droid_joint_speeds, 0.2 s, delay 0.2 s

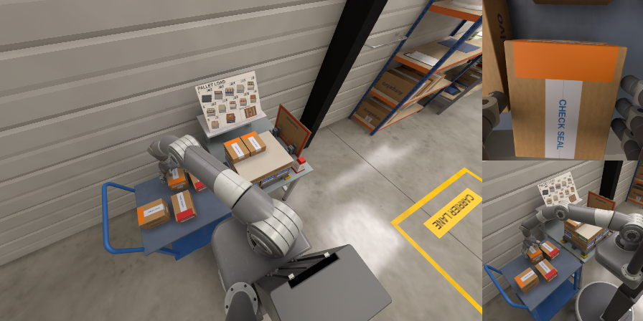R joints -24 83 5 48 -23 58 -74, 694 313 104, -1 -1 -100, 4 100 -1, 134, tips 0 -80 176, 30 78 178, 0 77 178, -30 77 178. Torso joints 921. Base. Camera 5 127 1078, 51 -24 -82, -42 -91 0

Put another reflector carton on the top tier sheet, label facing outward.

[0.00, 0.00, 0.00, 0.00, 0.00, 0.00, 0.00, 0.31, 0.000, 0.005, 0.000, 0.000, -0.023, 0.000, 0.000, -0.023, 0.000, 0.000, -0.022, 0.000, 0.000, 0.000, 0.000, 0.00]
